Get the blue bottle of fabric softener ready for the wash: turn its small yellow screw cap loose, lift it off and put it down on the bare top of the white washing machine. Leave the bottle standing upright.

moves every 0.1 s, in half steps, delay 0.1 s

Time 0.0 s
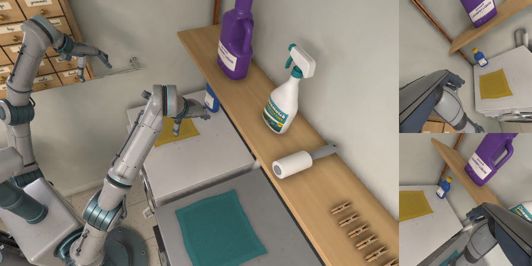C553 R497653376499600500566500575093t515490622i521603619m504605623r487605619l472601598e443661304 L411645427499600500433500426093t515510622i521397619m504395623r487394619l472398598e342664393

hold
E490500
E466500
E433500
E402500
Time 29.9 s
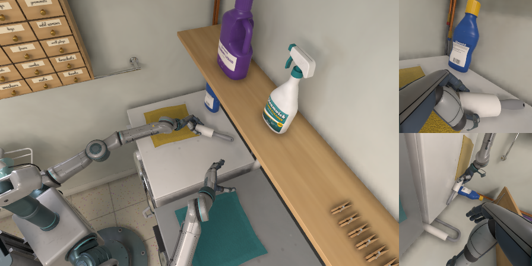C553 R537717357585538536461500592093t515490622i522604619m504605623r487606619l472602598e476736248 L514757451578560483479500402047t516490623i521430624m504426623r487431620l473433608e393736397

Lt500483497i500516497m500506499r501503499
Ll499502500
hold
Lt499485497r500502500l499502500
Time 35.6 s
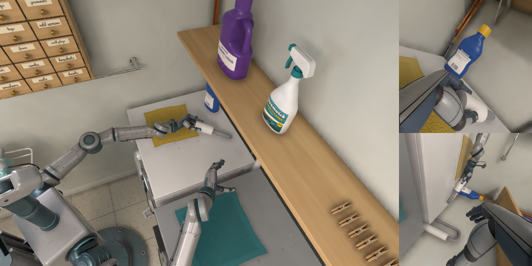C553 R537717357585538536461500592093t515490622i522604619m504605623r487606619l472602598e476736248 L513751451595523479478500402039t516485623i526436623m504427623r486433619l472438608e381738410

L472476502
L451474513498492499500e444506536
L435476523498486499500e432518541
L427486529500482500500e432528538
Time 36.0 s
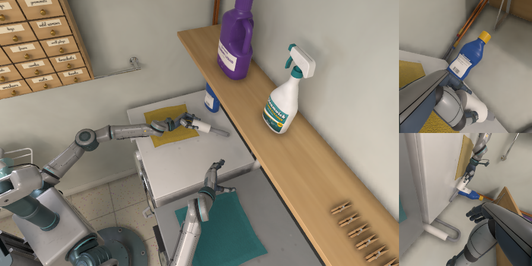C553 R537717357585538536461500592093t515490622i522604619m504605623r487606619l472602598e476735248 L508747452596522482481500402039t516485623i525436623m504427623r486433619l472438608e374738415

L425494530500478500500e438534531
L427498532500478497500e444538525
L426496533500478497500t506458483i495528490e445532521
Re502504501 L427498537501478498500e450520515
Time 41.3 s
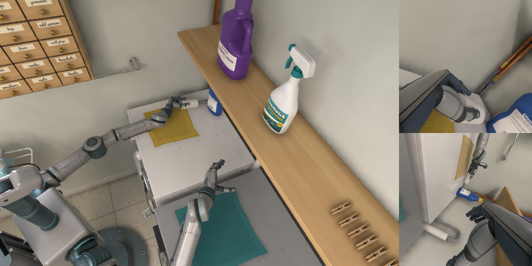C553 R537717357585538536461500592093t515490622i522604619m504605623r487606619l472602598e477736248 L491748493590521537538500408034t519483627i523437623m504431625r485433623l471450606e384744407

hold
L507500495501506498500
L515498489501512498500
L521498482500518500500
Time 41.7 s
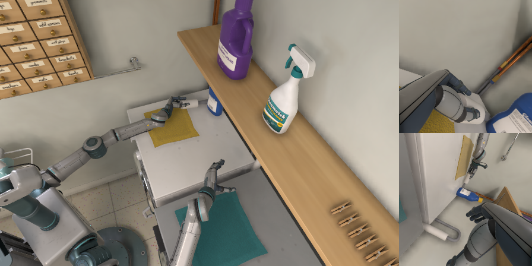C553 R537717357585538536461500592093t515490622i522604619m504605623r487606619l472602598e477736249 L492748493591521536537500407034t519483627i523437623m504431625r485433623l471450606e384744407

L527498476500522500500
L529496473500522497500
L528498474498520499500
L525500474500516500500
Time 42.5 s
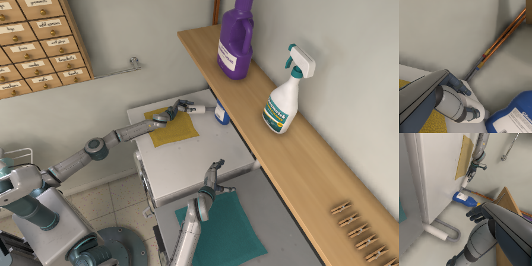C553 R537717357585538536461500592093t515490622i522604619m504605623r487606619l472602598e477736249 L503748482597521515516500401034t520482627i523437623m504430625r485433623l471450606e388744403

L517500480500508497500
hold
L502500494
hold
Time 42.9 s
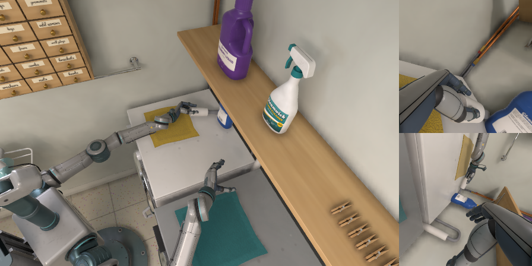C553 R537717357585538536461500592093t515490622i522604619m504605623r487606619l472602598e477736248 L506748478597520512512500401034t520482627i523437623m504430625r485433623l471450606e390744402

hold
hold
hold
hold
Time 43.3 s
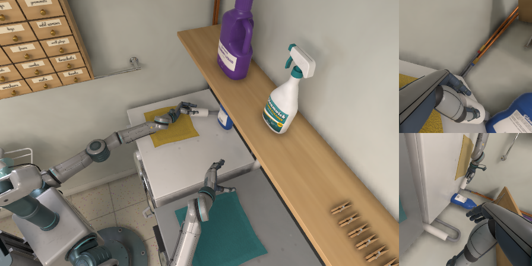C553 R537717357585538536461500592093t515490622i522604619m504605623r487606619l472602598e477736248 L506748478597520512512500401034t520482627i523437623m504431624r485433623l471450606e389744402

L504498493500502500500
L512498484500506500500
L518498476500510500500
L522500469500510500500
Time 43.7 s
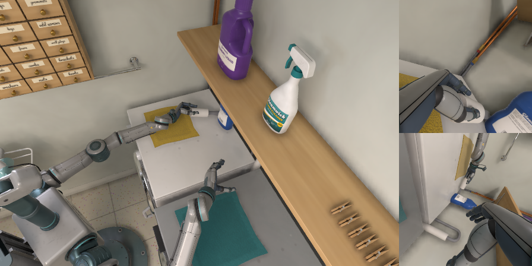C553 R537717357585538536461500592093t515490622i522604619m504605623r487606619l472602598e477736249 L507748477597520510511500401034t520482627i523437623m504430625r485433623l471450606e389744402

L523498464500512500500
L523498464498512499500
L522500466498508499500
L522500466498506499500
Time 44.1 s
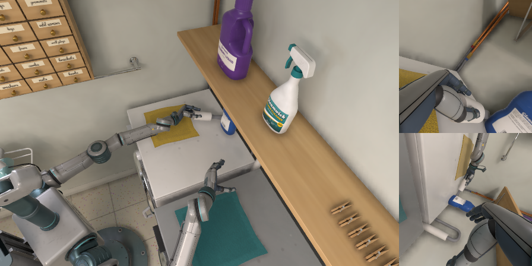C553 R537717357585538536461500592093t515490622i522604619m504605623r487606619l472602598e477736248 L511748470598521504504500400034t520482627i523437623m504430625r485433623l471450606e391744400

L520498465498506499500
L520498465500506500500
L518500470
L514500478498504499500
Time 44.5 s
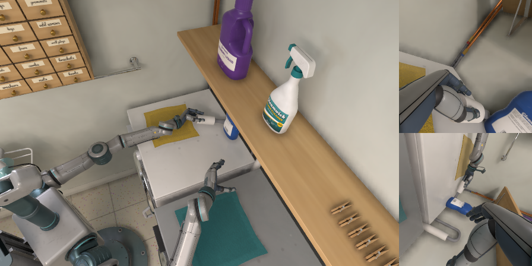C553 R537717357585538536461500592093t515490622i522604619m504605623r487606619l472602598e477736249 L516748463598521502502500400034t520482627i523437623m504430625r485433623l471450606e393743398

L506500487498504499500
L502500494
hold
hold
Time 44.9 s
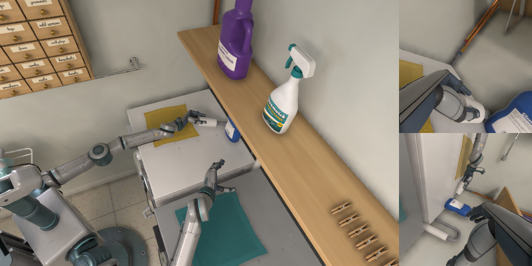C553 R537717357585538536461500592093t515490622i522604619m504605623r487606619l472602598e477736248 L518748461598521501501500400034t520482627i523437623m504430625r485433623l471450606e394743397

hold
hold
L504500493500502500500
L508500485
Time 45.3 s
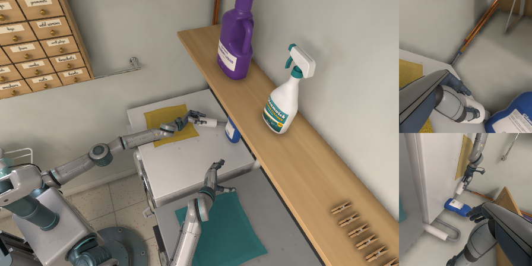C553 R537717357585538536461500592093t515490622i522604619m504605623r487606619l472602598e477736248 L518748460598521500500500400034t520482627i523437623m504430625r485433623l471450606e394743396

L511498478500504500500
L514498472
L515498471498504499500
L514500469498506499500
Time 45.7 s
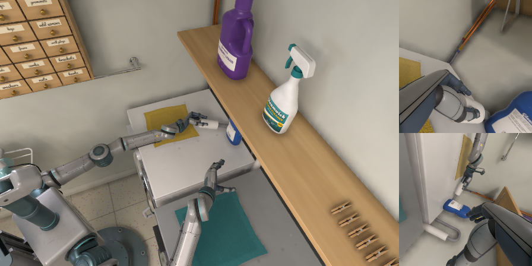C553 R537717357585538536461500592093t515490622i522604619m504605623r487606619l472602598e477736249 L520748455598521499499500400034t520482627i523437623m504430625r485433623l471450606e395743395

L512500471500506500500
L511498472500506500500
L511498470500506500500
L509498471500506500500e495506506
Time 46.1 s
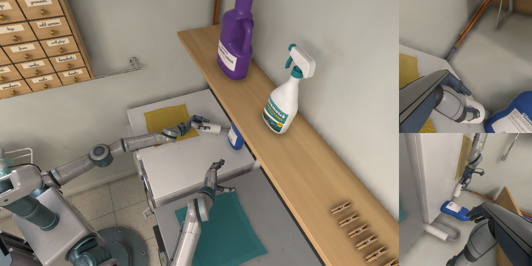C553 R537717357585538536461500592093t515490622i522604619m504605623r487606619l472602598e477736249 L523748450598521496496500400034t520482627i523437623m504430625r485433623l471450606e395743395

L508498475498506499500
L507500483498506499500
L502500491
hold
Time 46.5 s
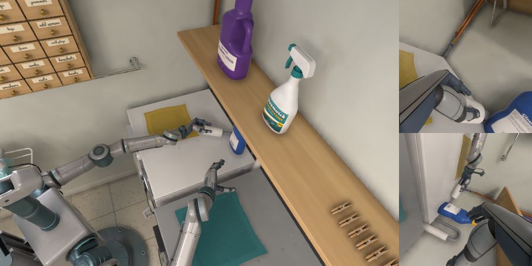C553 R537717357585538536461500592093t515490622i522604619m504605623r487606619l472602598e477736249 L525748445598521492492500400034t520482627i523437623m504431625r485433623l471450606e395744396

hold
hold
L488494508500498500500
L474490520500496500500
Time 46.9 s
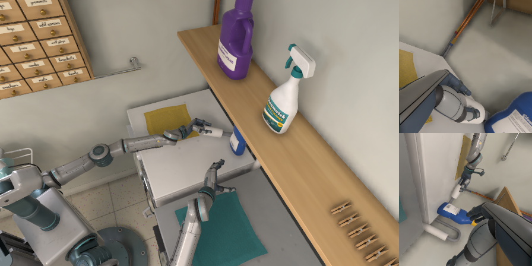C553 R537717357585538536461500592093t515490622i522604619m504605623r487606619l472602598e477736249 L525748444598521492492500400034t520482627i523437623m504431624r485433623l471450606e394744396

L457486531500492500500
L441484536500490500500
L427484537500490500500e425504564
L417486537500490500500
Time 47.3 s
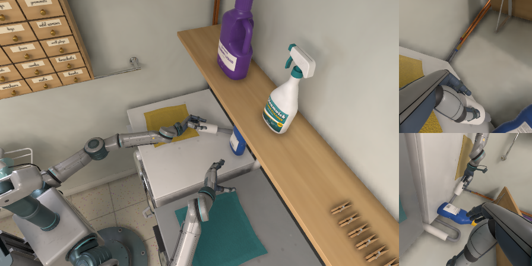C553 R537717357585538536461500592093t515490622i522604619m504605623r487606619l472602598e477736249 L514745451598521499499500400034t519483627i523437623m504431624r485433623l471450606e381743410

L415488537500490500500
L415490537500490500500
L413490533500490500500
L413492530500488500500
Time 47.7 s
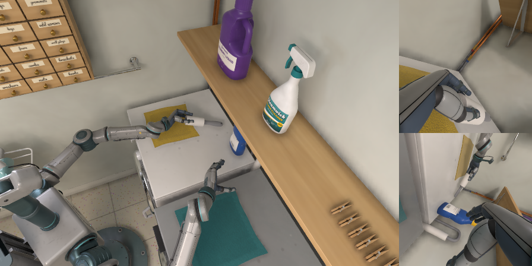C553 R537717357585538536461500592093t515490622i522604619m504605623r487606619l472602598e477736249 L495743460598521507507500400034t519483627i523437623m504431624r485433623l471450606e363744420

L411494523499484502500
L408498517498482506500
L409502510498478509500e440508514
L410504509498476509500e445522511
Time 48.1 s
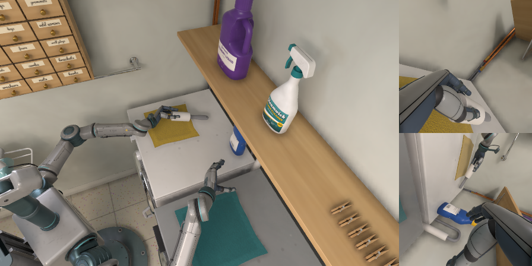C553 R537717357585538536461500592093t515490622i522604619m504605623r487606619l472602598e477736249 L475742465595524519520499402034t519483627i523437623m504431624r485433623l471450606e348744425

Re500500500 L421504505498480509500e458530506
L434504506498482506500e466532502
L449502503499486504500e479530500
L463502502499490504500e487522499
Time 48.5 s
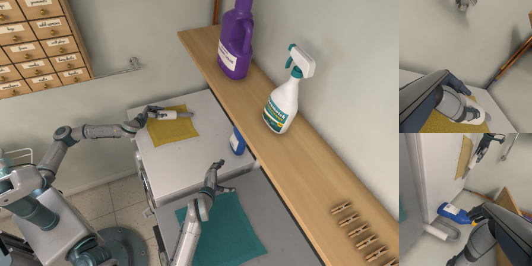C553 R537717357585538536461500592093t515490622i522604619m504605623r487606619l472602598e477736249 L459742466591529531533499406034t519483627i523437623m504431624r485433623l471450606e341749425

L479502503e493514499
L494502500499498502500e500504500
hold
hold
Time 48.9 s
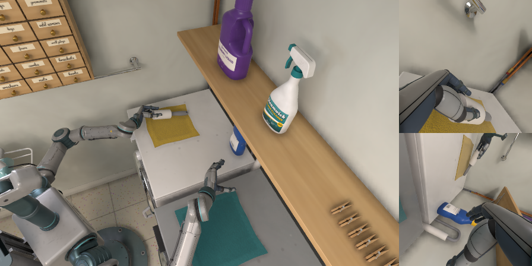C553 R537717357585538536461500592093t515490622i522604619m504605623r487606619l472602598e477736249 L454743467588531535537500407034t520483627i523437623m504431624r485433623l471450606e338752425

hold
L500506500
L500510500
L500512500e501512498
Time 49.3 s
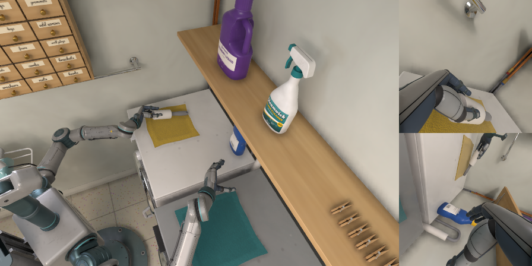C553 R537717357585538536461500592093t515490622i522604619m504605623r487606619l472602598e477736249 L454743467588531535537500407034t520483627i523437623m504431624r485433623l471450606e338752425

L500512500e504514498
L502512501e501512498
L502514501
L502514501
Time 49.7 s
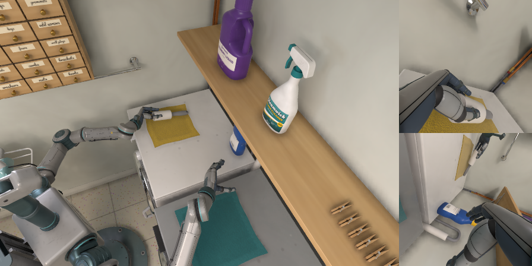C553 R537717357585538536461500592093t515490622i522604619m504605623r487606619l472602598e477736249 L454745467588530535537500407034t520483627i523437623m504431624r485433623l471450606e338755425

L500514500500498503500
L500512500e504512498
L502514501
L500514503
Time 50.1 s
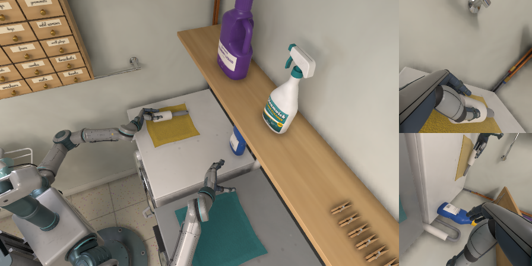C553 R537717357585538536461500592093t515490622i522604619m504605623r487606619l472602598e477736249 L454748466588530536538500407034t520482627i523437623m504431624r485433623l470451606e338757425

L500514503
L502514501e501510498
L502514501e504510498
L502512501e504508498
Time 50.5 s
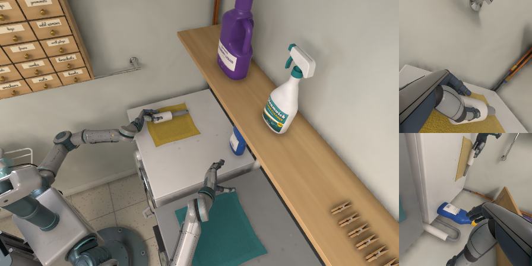C553 R537717357585538536461500592093t515490622i522604619m504605623r487606619l472602598e477736249 L454750467588530536538500407034t520483627i523437623m504431624r485434623l469451606e338759424

hold
L500504500
hold
hold
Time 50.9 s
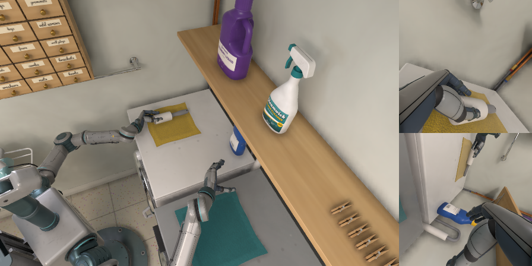C553 R537717357585538536461500592093t515490622i522604619m504605623r487606619l472602598e477736249 L454752466589529536538500407034t521483627i523437623m504431624r485434623l469451606e338760424

Lt493487499m500501499r501504499l504503499
L503500503t498497500m500500499r500501500l501501500
Lt500502500i500498500m500499500r500499500l501499500
L500496503t500504499i500496500m500497500r500497499l501497501
L499494502t499506498i500493500m500494500r500493498l503492501
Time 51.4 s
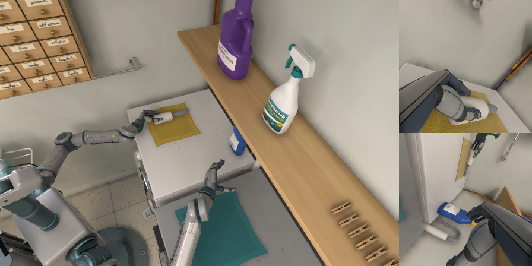C553 R537717357585538536461500592093t515490622i522604619m504605623r487606619l472602598e477736249 L454752467588531536538500407037t521485627i523436623m504430624r485432623l467450606e338760424

Lt496511495i500482500m500484499r502484498l507473501
L501496498t496516495i499473499m500480500r502479498l508458494
Lt496515497i498475498m500478499r502480499l505464493
L500498500t497508499i498486498m500488499r501485498l501483495
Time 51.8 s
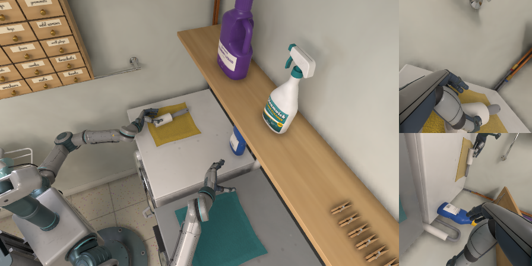C553 R537717357585538536461500592093t515490622i522604619m504605623r487606619l472602598e477736249 L454751467588531536538500408072t518498622i523412623m504411624r487413621l473414605e338759424

L498494499r500492499l498495498
L498480499499504504500t499499500
L497466500498508509500
L492448501495512514500
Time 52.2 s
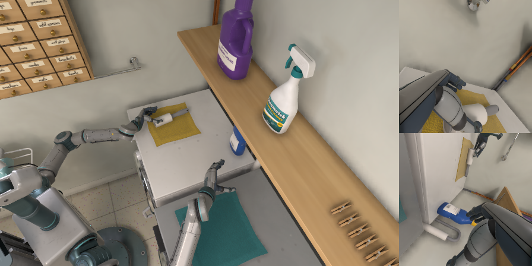C553 R537717357585538536461500592093t515490622i522604619m504605623r487606619l472602598e477736249 L454748467588533534536500407085t515502622i521404621m504402623r487402619l472405602e338758425

L487430497494514519500r500501500
L480424493493516520500e497462503
L478428491493516520500e500464503
L481440494495512517500e504466501
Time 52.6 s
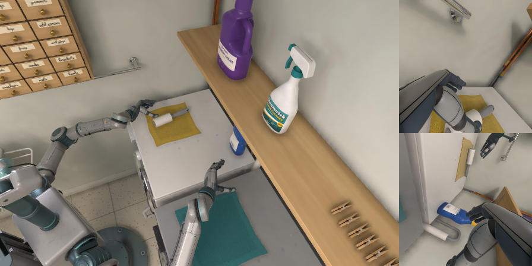C553 R537717357585538536461500592093t515490622i522604619m504605623r487606619l472602598e477736248 L450734465585547523526500403084t515502622i521403621m504402623r487403619l472404602e337750425

L489452498498506511500e508478499
L497474497499504504500e506486500
L498492499
hold
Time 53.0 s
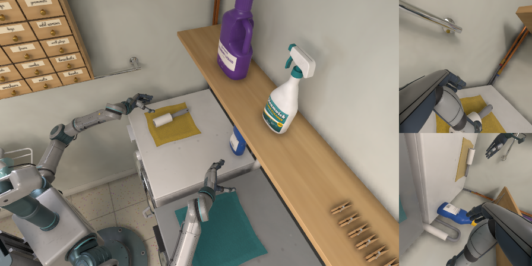C553 R537717357585538536461500592093t515490622i522604619m504605623r487606619l472602598e477736249 L448726464583553518521500402084t515502622i521403621m504402623r487403619l472404602e338745425

hold
hold
R500490500e500490500 L500490500e500490500
R500474500e500474500 L500474500e500474500
R497458500e500460500 L500458500e503460500
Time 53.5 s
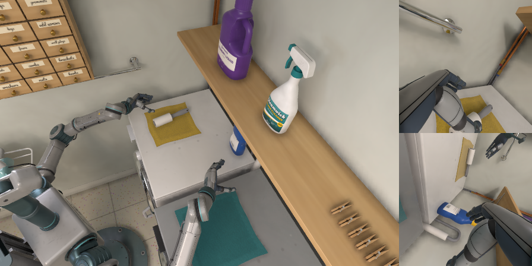C553 R537716357585538536461500592093t515490622i522604619m504605623r487606619l472602598e477735249 L448725465583553518521500402084t515502622i521403621m504402623r487403619l472404602e338744425

R498450499e500454500 L500452500e503454500
R500450500e502452501 L500452500e503452500
R502458501e500456500 L500458500e500456500
R500470500e500466497 L500470500e497464500
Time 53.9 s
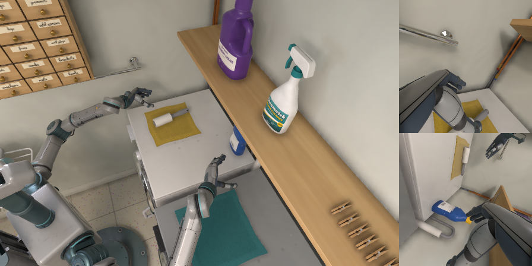C553 R537706357585538536461500592093t515490622i522604619m504605623r487606619l472602598e477725249 L448715465583553518521500402084t515502622i521403621m504402623r487403619l472404602e339734425

Re498484496 L500488500
hold
R502500501
hold
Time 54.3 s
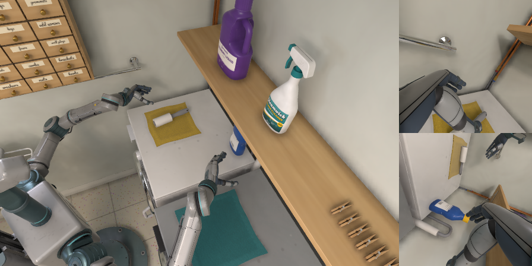C553 R537702357585538536461500592093t515490622i522604619m504605623r487606619l472602598e476721248 L448711464583553518521500402084t515502622i521403621m504402623r487403619l472404602e338730426

hold
hold
Rt500497499i499505498m500502499
Rt499488496i499514493m500509495r500505498l500502499
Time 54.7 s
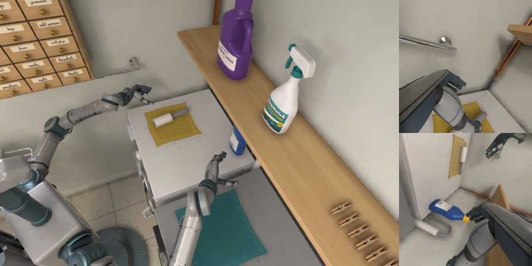C553 R537702357585538536461500592093t515490622i522604619m504605623r487606619l472602598e477721249 L448711464583553518521500402084t515502622i521403621m504402623r487403619l472404602e338730425

Rt500479489i500520487m500517488r500510495l499509494
Rt501479486i500523482m500523483r500522485l497516486
Rt499485487i500513487m500515487r500522483l497517484
Rt500492491m500509491r500515487l498513485
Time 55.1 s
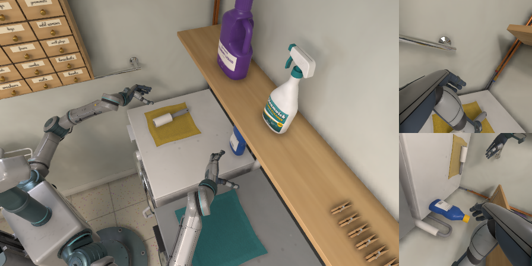C553 R537702357585538536461500592093t515471614i521625606m504623612r487618613l470611592e477721249 L448711464583553518521500402084t515502622i521403621m504402623r487403619l472404602e338730426

Rr500506493
hold
L501500498t500495500i500505501m500505500r500505500l500503501
R499504507 L502496491503508503500t500490501m500503500
